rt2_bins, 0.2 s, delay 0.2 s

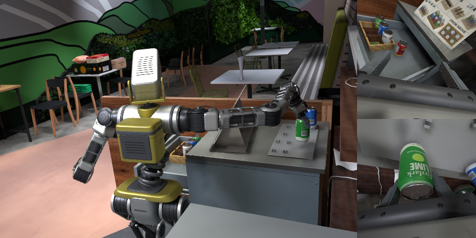R 465 -638 370, 16 -37 -91, 91 41 -1, 65. L 337 230 321, 60 -73 -33, -69 -68 25, 110. Base. Camera -1166 -631 950, 88 36 -31, 35 -93 -10

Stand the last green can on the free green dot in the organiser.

0 144 128 161 128 127 151 128 128 128 128 128 128 128 0 128 128 128
